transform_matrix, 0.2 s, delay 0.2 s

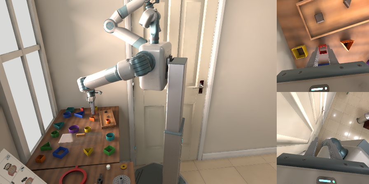R 108 -315 735, -32 -26 -91, -63 77 0, 41. L 637 -50 28, 0 1 -100, -43 90 0, 31. Base. Camera -245 1166 807, 31 -87 -38, -94 -33 -2
right matrix: -0.705 -0.634 -0.319 0.108 -0.577 0.773 -0.264 -0.315 0.414 -0.002 -0.910 0.735; gripper: 0.041
left matrix: -0.902 -0.432 0.000 0.637 -0.432 0.902 0.005 -0.050 -0.002 0.005 -1.000 0.028; gripper: 0.031
base: 0.000 0.000 0.000

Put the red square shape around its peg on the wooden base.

right matrix: -0.705 -0.634 -0.318 0.108 -0.576 0.773 -0.264 -0.315 0.414 -0.003 -0.910 0.735
left matrix: -0.868 -0.497 0.002 0.603 -0.497 0.868 0.004 -0.064 -0.004 0.003 -1.000 0.091; gripper: 0.029
